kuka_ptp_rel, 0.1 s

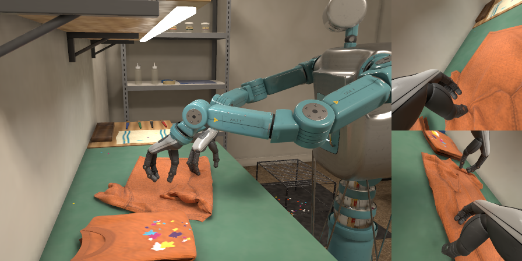R joints 81 -1 -84 62 55 -64 36, 576 69 24, -15 -9 -98, 86 48 -17, 60, tips 15 9 125, 21 84 125, 4 84 125. L joints 73 28 -49 54 57 -58 -3, 710 259 68, 2 -1 -100, -95 32 -2, 26, tips 15 -26 125, 21 -68 126, 4 -67 126. Torso joints 254. Base. Camera 628 1109 414, -1 -97 -24, -100 1 0

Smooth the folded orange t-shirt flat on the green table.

R: GRIP(60.6)
L: PTP_REL {A1 -0.23, A2 0.32, A3 0.02, A4 0.73, A5 -0.10, A6 -0.16, A7 0.37}
L: GRIP(27.7)
L: SET_index({index_x -0.1, index_y -0.9, index_z 0.0})
L: SET_middle({middle_x 0.0, middle_y -1.8, middle_z -0.1})
